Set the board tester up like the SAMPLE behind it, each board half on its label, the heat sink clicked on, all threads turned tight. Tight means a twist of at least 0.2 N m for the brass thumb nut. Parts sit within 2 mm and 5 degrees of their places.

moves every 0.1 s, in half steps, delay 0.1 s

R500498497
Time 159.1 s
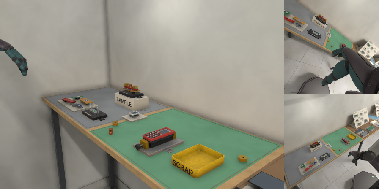C515 R387530438500600500589500545096t515488623i521606624m504606625r487607622l472604602e401426362

B501503500
B504510500
R500500500 B509521500
B514532500
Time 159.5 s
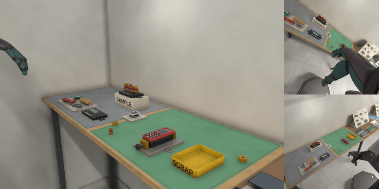C515 R386529440500600500589500545096t515488623i521606624m504606625r487607622l472604602e401426364

B518541500
B521548500
B524554500
B526559500
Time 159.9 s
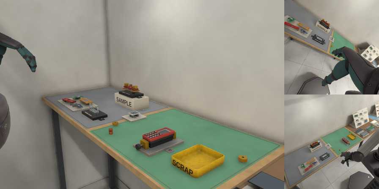C515 R385529464500600500589500545096t515488623i521606624m504606625r487607622l472604602e400426389

B526561499
B526561499
B526560500
R502498496 B525557500
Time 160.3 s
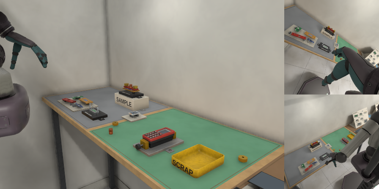C515 R383530493500600500589500545096t515488623i521606624m504606625r487607622l472604602e398426417

B523552500
B519545500
B516537500
B512528500
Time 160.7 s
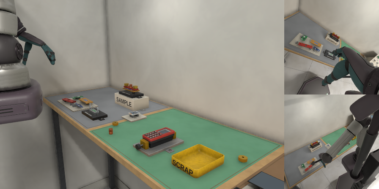C515 R382530513500600500589500545096t515488623i521606624m504606625r487607622l472604602e397426435

B508518500
B503508500
hold
hold
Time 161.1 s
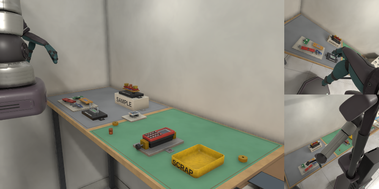C515 R382529520500600500589500545096t515488623i521606624m504606625r487607622l472604602e396426444

hold
hold
hold
Ri499500500m500495500r500499500
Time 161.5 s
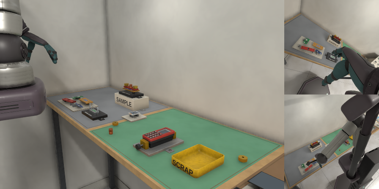C515 R381530520500600500589500545096t515488623i521606624m504606625r487607622l472604602e396426444

Ri497500500m500471496r500482501l500495503
Ri495500500m501447477r501452490l503467506
Rm502448460r502438461l507440489
Ri497500500m502470456r502458450l507444460
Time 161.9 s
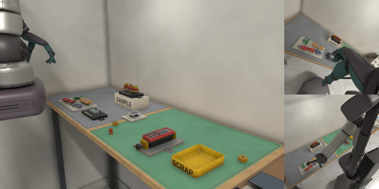C515 R381530520500600500589500545076t515488623i517604624m505553603r488556609l476567607e396426444

Rr501484463l502472455
Rm500499489r501498481l501495473
Rm500500497l501500492
Rt500504501i500493501r500500495l501501495
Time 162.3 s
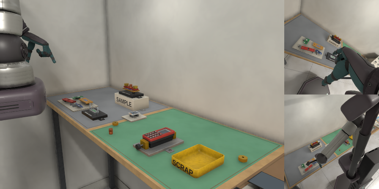C515 R381530520500600500589500545072t515488623i515605624m506544575r490540568l479538563e396426444

R504504507t500512501i500484500l500501496
R510512521t500514501i500485497
R515526542500496500500t500512498i500487489
R521538564500488500500t500510493i501488484
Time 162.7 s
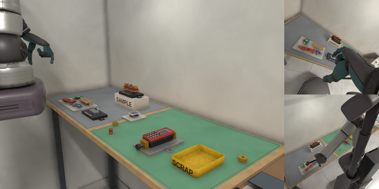C515 R383531523500600500589500546047t515502624i515586620m506544575r490540566l478539560e396426448

R529554589500466500500t500512484i501489487
R536564606500442500500t500510485i500497493
R541570618501416502500t501510489i500497498
R541572621501398502500t500504496i500497500
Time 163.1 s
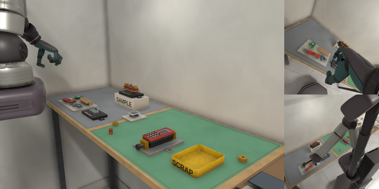C515 R387541540500600499573501568029t516516608i516577607m506544575r490540566l478539560e398430459

R541570618501386502500t500503498
R537570610501384502500t500504499i500497499m500499499
R534562600503392500500t500501500i500498500
R529556591503402500500t501506499i501493498m500500498r500500498l501500498
